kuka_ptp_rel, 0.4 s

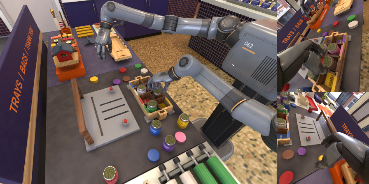R joints 57 64 -21 50 92 -86 -52, 654 -502 189, 0 1 -100, 72 70 1, 69, tips 17 4 124, 27 89 125, 6 89 124, -13 40 67. L joints 78 25 -80 108 43 -64 62, 476 -193 103, 5 0 -100, -70 72 -4, 44, tips 16 -15 124, 26 -76 125, 6 -75 125, -14 -42 57. Torso joints 642. Base. Camera 791 222 620, -30 -62 -73, -90 43 1

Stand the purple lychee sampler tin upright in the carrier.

R: PTP_REL {A1 0.08, A2 -0.10, A3 -0.04, A4 -0.36, A5 -0.02, A6 0.02, A7 -0.25}
R: GRIP(68.7)
L: PTP_REL {A1 -1.86, A2 13.73, A3 3.02, A4 7.52, A5 5.68, A6 3.29, A7 -7.14}
L: GRIP(68.6)
L: SET_thumb({thumb_x 0.5, thumb_y 7.3, thumb_z 0.0})
L: SET_index({index_x 0.7, index_y -9.1, index_z 0.0})
L: SET_middle({middle_x 0.0, middle_y -9.5, middle_z 0.1})
L: SET_ring({ring_x 0.2, ring_y 1.6, ring_z 6.9})
